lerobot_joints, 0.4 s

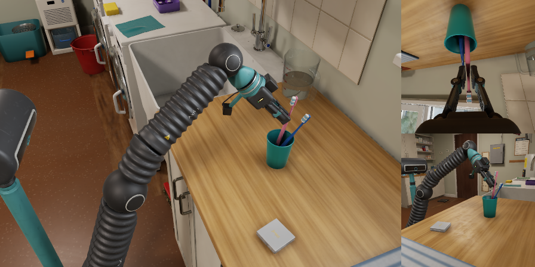R joints -16 15 41 -22 86 -152, 656 79 1041, 64 -20 -74, 30 95 0, 11. Torso joints 120. Camera 209 -525 1618, 25 71 -66, 94 -35 -2
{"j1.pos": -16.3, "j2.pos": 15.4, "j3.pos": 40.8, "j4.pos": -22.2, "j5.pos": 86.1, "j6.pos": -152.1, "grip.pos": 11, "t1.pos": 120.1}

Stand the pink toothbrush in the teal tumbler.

{"j1.pos": -14.4, "j2.pos": 17.9, "j3.pos": 39.4, "j4.pos": -18.3, "j5.pos": 89.4, "j6.pos": -153.1, "grip.pos": 31, "t1.pos": 120.1}
